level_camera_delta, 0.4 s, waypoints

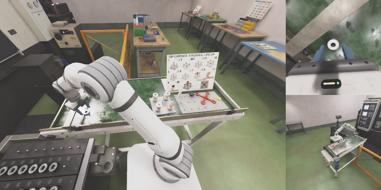R -395 548 357, 0 100 0, 39 0 92, 54. Base. Head -6 48. Camera 597, 0 74 67, 100 0 0

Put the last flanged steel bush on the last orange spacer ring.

R499528501 B500500500 E501500
